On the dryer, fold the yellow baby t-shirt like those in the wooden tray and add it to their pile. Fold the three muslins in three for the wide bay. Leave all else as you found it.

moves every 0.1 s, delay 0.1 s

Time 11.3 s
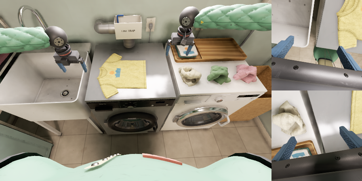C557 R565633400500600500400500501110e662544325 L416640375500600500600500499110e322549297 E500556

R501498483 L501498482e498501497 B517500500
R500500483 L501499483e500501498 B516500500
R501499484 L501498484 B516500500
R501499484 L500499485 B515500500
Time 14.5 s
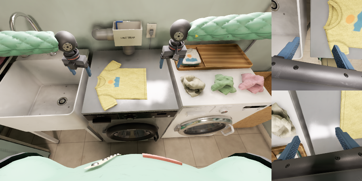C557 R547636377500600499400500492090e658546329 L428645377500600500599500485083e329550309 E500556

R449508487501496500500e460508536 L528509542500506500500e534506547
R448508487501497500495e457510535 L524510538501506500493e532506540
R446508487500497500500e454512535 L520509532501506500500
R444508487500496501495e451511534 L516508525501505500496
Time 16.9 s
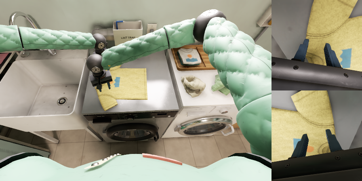C557 R454667361500600500407500464045e573570366 L450671409500600500590500457040e359563338 E500556

R488509497500497500500
R491507498501497501495
R494505498500497501500
R497502498500497500500
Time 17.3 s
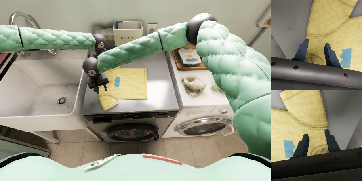C557 R450671360500600500408500460040e569573365 L450671409500600500590500457040e359563338 E500556

hold
hold
R501499499
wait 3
R502498499 L501498498
R502497498 L502497498e505500504
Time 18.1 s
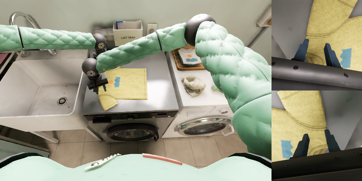C557 R449671360500600500409500458040e567573365 L450671410500600500590500457040e359563338 E500556

L502497498
hold
hold
hold
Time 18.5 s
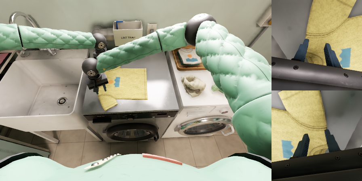C557 R449671360500600500409500458040e568573365 L450671409500600500590500457040e359562339 E500556

R500502499 L500502499
R500506499 L499505499
R500510498 L499510500
R499513498 L499513500
R499513499 L499513500
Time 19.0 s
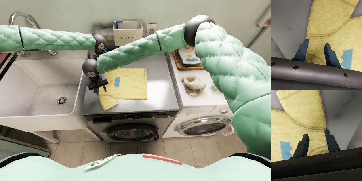C557 R449674360500600500409500458040e567575365 L449674410500600500590500457040e359565339 E500556

R499512499 L499511500
R500508499 L500508499
R501505498 L501506499
R501504499 L501504499
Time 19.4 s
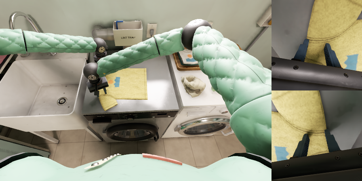C557 R448679359500600500409500458040e566578364 L449679410500600500590500457040e360567339 E500556

R501503499 L501502499
R501502499 L501501499
R501501499 L501501499
hold
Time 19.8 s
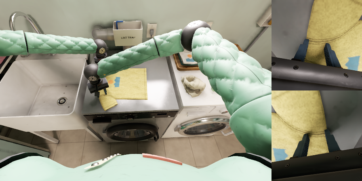C557 R448681360500600500409500458040e565579364 L449681410500600500590500457040e360568339 E500556

hold
hold
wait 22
R501501499500500501494 L501500499501500500494
hold
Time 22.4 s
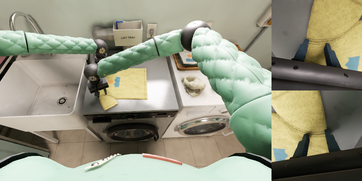C557 R448681360500600500409500458040e565579365 L449681410500600500590500457040e360568340 E500556

hold
L500500499500500501500
R501501499500500500496 L500500499500500501496
hold
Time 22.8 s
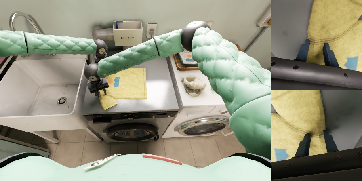C557 R448681360500600500409500458030e565579365 L449681410500600500590500457030e360568340 E500556

hold
hold
R501501498500500500494 L500501499500500500494
hold
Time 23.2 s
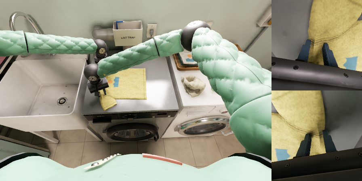C557 R448681360500600500409500458024e565579365 L449681410500600500590500457024e360568340 E500556

hold
R500501498500500501495 L500500499500500501495
hold
R501501498
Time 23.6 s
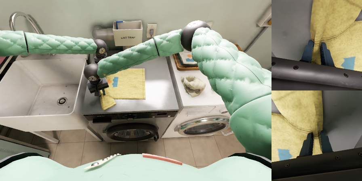C557 R448681360500600500409500459019e565579365 L449681410500600500590500457019e360568340 E500556

R501501498500500500495 L501500499500500500495
hold
hold
R501501498500499501493 L500500499501499501493
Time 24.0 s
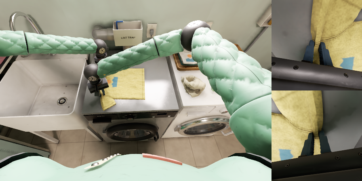C557 R448681360500600501409501459015e565579365 L449681410500600500590499457015e360568339 E500556

hold
R501501498499500500500 L500501499500500500500
hold
R501501498500500500495 L500501499500500500495
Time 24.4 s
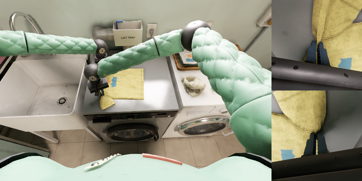C557 R448681360500600500409500458006e565579365 L449681410500600500590499457006e360568339 E500556

hold
hold
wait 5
R501498498499501500500 L500497499500499501500e507501505
R501494498499503500500 L500494499500498501500e505498504
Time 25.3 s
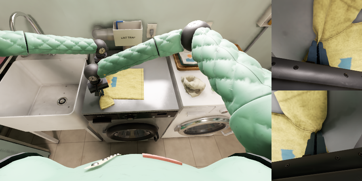C557 R448681360500600500409500459003e565579365 L449681410500600500591500458003e360568340 E500556

R501488498500503500500 L501487500501497500500
R501482498500503500500 L501481499501497500500
R501476499500503500500 L501476499500497500500
R501475499500503500500 L501475499500497500500
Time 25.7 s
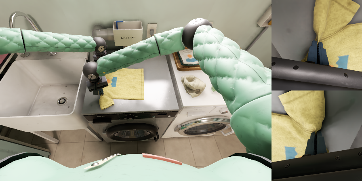C557 R448675359500600500407500463003e567576365 L449675410500600500592500461003e359564338 E500556

R501474499500503500500 L501474500500496500500
R501476500500503500500 L501475500500496500500e501491502
R500476500500504501500 L500476500500497500500
R500475499500504501500 L499475500500497501500
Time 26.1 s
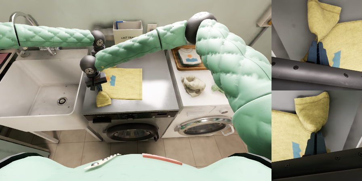C557 R448665360500600500406500467003e568570366 L449664410500600500594500466003e357559338 E500556

R499473499500504500500 L499473500500496501500
R498471500500504500500 L499472500500496500500
R497470500500504500500 L497470500500496500500e498489499
R496469500500504500500 L496468500500496500500
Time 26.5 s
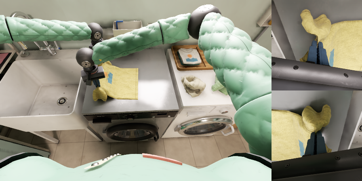C557 R447653360500600500404500473003e569564367 L448653411500600500596500471003e355554336 E500556

R496468499500504500500 L496467501500495500500
R495467499500504500500 L495466501500495500500
R495466500500504500500 L495466501500496500500
R494465500499504500500e494484501 L494465501500496500500e499487499
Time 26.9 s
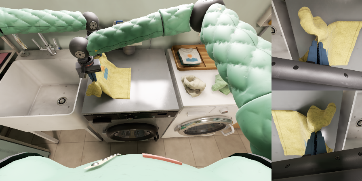C557 R445640361500600500402500478003e568557367 L445640411500600500597500477003e351549333 E500556

R494465500500504500500 L494465501500496500500
R494465500500504500500 L494464501500496501500
R495466500500505500500 L494466500500496501500
R495468500500505500500 L495468500500496500500
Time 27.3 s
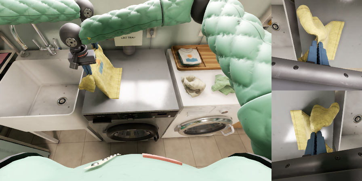C557 R442626361500600500401500484003e566549367 L442626412500600500598500483003e349542331 E500556

R494468500500504500500 L495469501500496500500e500489499
R494471500500504500500 L495470501500496500500
R495472500500504500500 L495471501500496500500
R496474499500504500500 L495474500500495500500
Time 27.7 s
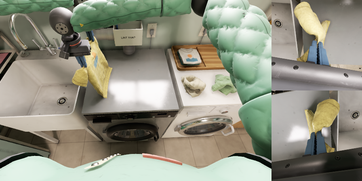C557 R440616362500600500401500489003e565544367 L440615413500600500599500488003e348538329 E500556

R495477499500504501500 L496477500500495500500
R496479499499504501500 L497479500500496500500
R497483499500504500500 L497483500500496501500
R498485499500504500500 L498485500501496501500
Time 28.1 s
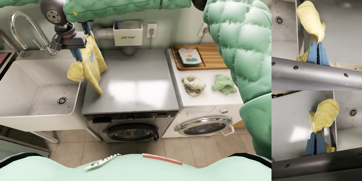C557 R438607362500600500400500494003e564539367 L438607413500600499600500494003e347535327 E500556

R499490499500504500500 L499489500501496500500
R500493499500504500500 L500493499500496500500
R501496499500503500500 L500496499500497500500
hold
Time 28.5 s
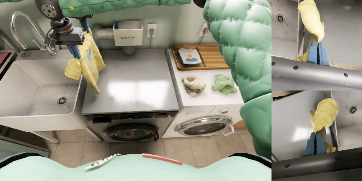C557 R437603363500600500400500500003e563537367 L437603414500600500600500499003e346534326 E500556

L501498499
R501499498
hold
hold
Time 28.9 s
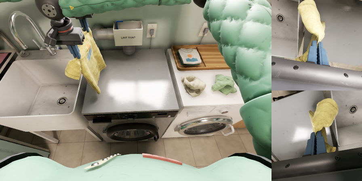C557 R437603363500600500400500500003e563537367 L437603413500600500600500499003e346534326 E500556

hold
hold
hold
R503502498 L503502499e506502507
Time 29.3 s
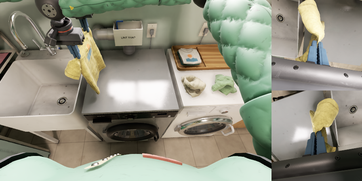C557 R437603363500600500400500500003e563537367 L437603413500600500600500499003e346534326 E500556

R505507498 L506507499e507503508
R509512499 L509512499
R512516499 L512516499
R514517499 L514517500
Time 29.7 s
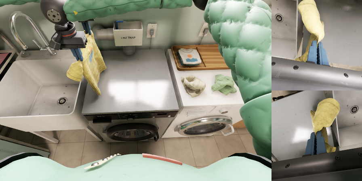C557 R440609363500600500400500500003e565540367 L440609413500600500600500500003e348535329 E500556

R514516498 L515516499
R516514498 L516514498
R517512498 L517511499
R520510498 L520509499e517505516
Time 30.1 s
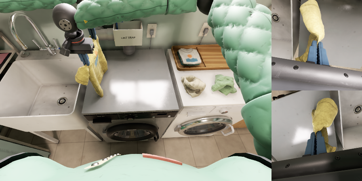C557 R445615362500600500400500500003e569543367 L445615413500600500600500500003e350537331 E500556

R523509498 L523509499
R525508498 L524508499
R526509498 L526509499
R526510499 L527509499
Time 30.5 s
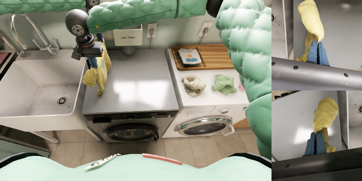C557 R455620362500600500400500500003e580545366 L455620413500600500600500499003e357539337 E500556

R526510499e521508498 L526510499
R525511498e521507496 L526510499
R525511498 L526511499
R527514498 L527515498e525514518
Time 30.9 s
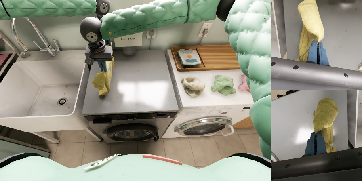C557 R465625362500600500400500500003e589547365 L465625413500600500600500499003e364542343 E500556

R527511499 L528511500e524507517
R528515499 L528514499e525510517
R528515498 L528515499
R529516498 L528516499
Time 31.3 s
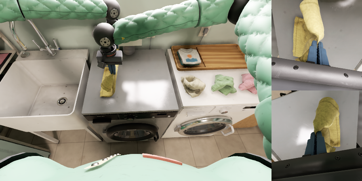C557 R475631362500600500400500500003e597549363 L475631413500600500600500500003e370543347 E500556

R529516499 L529516499
R529517498 L529517499
R530518499 L529517500e530513516
R529518499 L530518499
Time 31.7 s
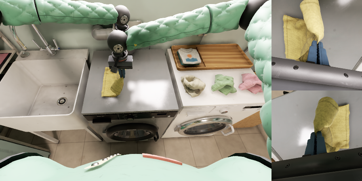C557 R486638362500600500400500500003e607553360 L487638413500600500600500499003e379548353 E500556

R530520498 L531519499
R530520498 L529520499
R529520499e523511489 L529520499
R528520498e522509489 L528520499
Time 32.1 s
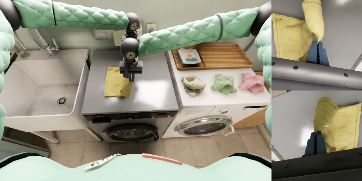C557 R498647362500600500400500500003e618557355 L499647413500600500600500500003e389552358 E500556

R527520498 L527519499
R525520499 L525520499
R523520499 L524519499
R523519499 L522519500e528516507
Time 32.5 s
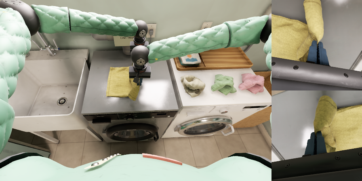C557 R510657362500600500400500500003e629562349 L511657413500600500600500500003e402560362 E500556

R522519499 L522519499
R521519498 L520518500
R520519498 L520518499
R519517499 L519517499
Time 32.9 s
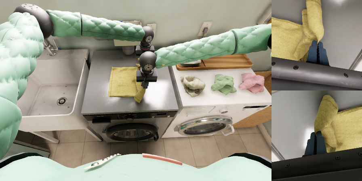C557 R519665362500600500400500500003e636566344 L520665413500600500600500499003e411565364 E500556

R517515499 L517515499
R516515498 L516514499
R516514498e508505493 L516514499e526514503
R516513499 L517513499
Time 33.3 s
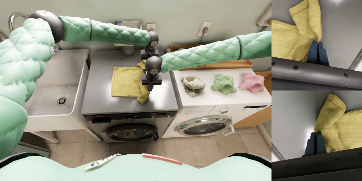C557 R527672362500600500400500500003e641568341 L527672413500600500600500499003e419570365 E500556

R516512499 L516512500
R515512498 L515511499
R513509498 L512509499
R509506499 L509506499
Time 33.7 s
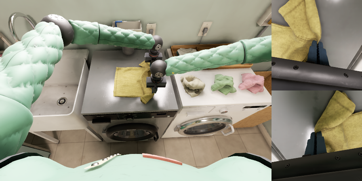C557 R532677362500600500400500500003e644569338 L533677413500600500600500500003e424573365 E500556

R505504499 L505504499
L502501500
R500500498
hold
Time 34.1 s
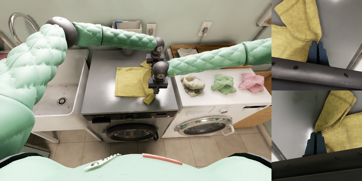C557 R535679362500600500400500500003e646570336 L535679413500600500600500500003e427575365 E500556

hold
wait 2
R500499499500500500510 L500499499500500500510
R501499499500500500514 L501499499500500500514
R503499498 L503499499
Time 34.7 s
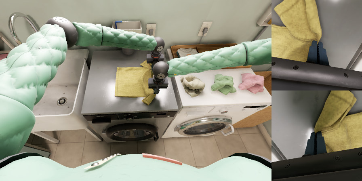C557 R535679362500600501400500500009e646570336 L535679413500600500600500499003e428575365 E500556

R503499499500501500508 L504499499501500500509
R503499499
R502499499 L502498498
hold
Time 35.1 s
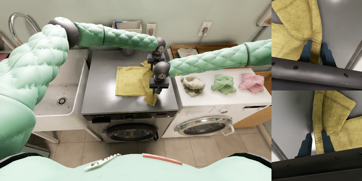C557 R536679362499600500400499501025e647570335 L537679413499600500600501499025e429576365 E500556

hold
hold
L499499499
hold
R498499499 L498499499
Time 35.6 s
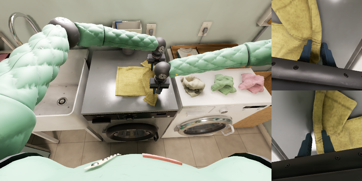C557 R537679362500600500400500501025e647570335 L537679413500600500600500499025e429576365 E500556

hold
hold
hold
R501498499 L501498499
R503498499 L503498499
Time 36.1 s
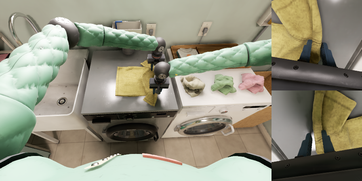C557 R536679362500600500400500501025e647570335 L537679413500600500600500499025e429576365 E500556

R507498499 L507498499
R510498498 L510498499e517505500
R512497498 L512497499e521505501
R513497499 L513497499e520505500
